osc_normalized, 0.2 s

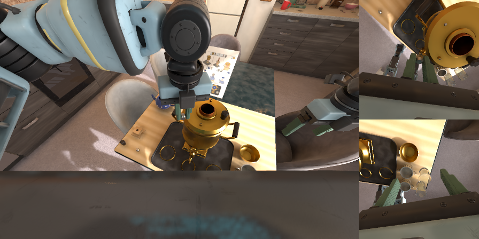R 331 -383 1053, 0 -1 -100, 0 -100 1, 88. L 359 -10 1101, 0 1 -100, 15 -99 -1, 16. Base. Head 0 54. Camera 145 0 1377, 58 0 -81, 0 -100 0

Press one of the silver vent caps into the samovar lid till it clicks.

[0.000, 0.000, 0.000, 0.000, 0.000, 0.000, -0.60, 0.001, -0.241, 0.004, -0.003, -0.003, -0.042, 1.00, 0.000, 0.000, 0.000, 0.000, 0.000]
